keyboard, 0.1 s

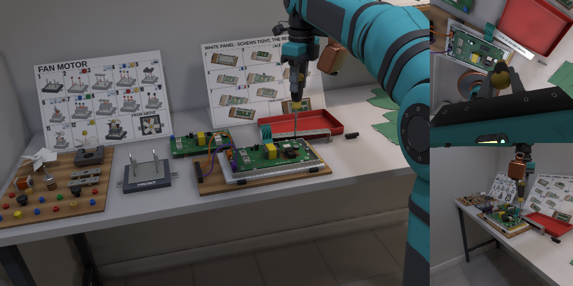R 198 346 887, -2 100 2, 67 0 74, 31. Camera 566, -4 50 87, 100 8 0

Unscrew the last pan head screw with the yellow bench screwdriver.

> w1 q11 x31
